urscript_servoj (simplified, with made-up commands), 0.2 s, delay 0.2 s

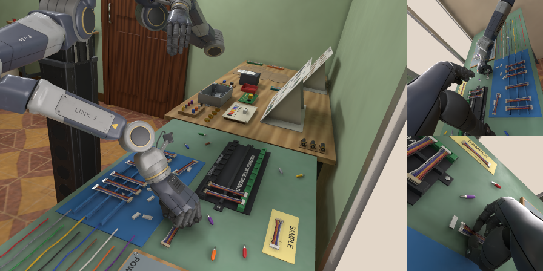R joints 78 73 -120 100 33 -37 54, 466 -325 -3, 0 0 -100, 100 -2 0, 2, tips 18 34 107, 18 57 108, 7 44 65, -10 43 57, -22 42 52. L joints 47 75 -43 144 96 -84 27, 249 39 319, 10 -24 -97, -37 89 -26, 96, tips 15 12 123, 21 -106 124, 4 -106 125, -13 -107 122, -28 -104 102. Torso joints 582. Base. Camera 633 -815 490, -24 87 -44, 94 33 12
right: servoj([1.3575, 1.2741, -2.0905, 1.7371, 0.5818, -0.6515, 0.9504])
right: rq_move(250)
right: set_thumb([0.018, 0.034, 0.107])
right: set_index([0.018, 0.057, 0.108])
right: set_middle([0.007, 0.044, 0.065])
right: set_ring([-0.010, 0.043, 0.057])
right: set_little([-0.022, 0.042, 0.052])
left: servoj([0.8126, 1.3094, -0.7434, 2.5121, 1.6692, -1.4574, 0.4716])
left: rq_move(0)
left: set_thumb([0.015, 0.012, 0.123])
left: set_index([0.021, -0.106, 0.124])
left: set_middle([0.004, -0.106, 0.125])
left: set_ring([-0.013, -0.107, 0.122])
left: set_little([-0.028, -0.104, 0.102])
set_torso([0.582])
set_base([0.000, 0.000, 0.0000])

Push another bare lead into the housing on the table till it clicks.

right: servoj([1.3838, 1.2476, -2.0872, 1.7522, 0.5303, -0.6604, 0.9694])
right: rq_move(235)
right: set_thumb([0.019, 0.030, 0.108])
right: set_index([0.018, 0.062, 0.108])
right: set_middle([0.007, 0.045, 0.064])
right: set_ring([-0.011, 0.043, 0.057])
right: set_little([-0.021, 0.042, 0.051])
set_base([0.000, 0.000, 0.0003])
